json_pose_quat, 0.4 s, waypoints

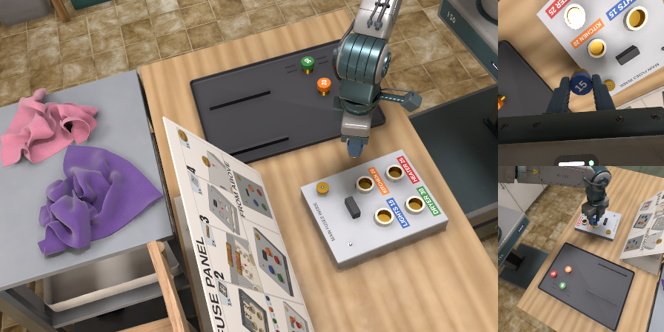R 591 247 136, 0 0 -100, 54 84 0, 30. Camera 906 787 999, -11 -55 -83, -93 34 -11
{"arm": {"position": [0.591, 0.247, 0.136], "rotation": [0.001, -0.283, -0.959, -0.001], "gripper": 0.030}}

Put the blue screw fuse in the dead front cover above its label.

{"arm": {"position": [0.589, 0.303, 0.126], "rotation": [-0.001, 0.013, -1.000, -0.003], "gripper": 0.000}}
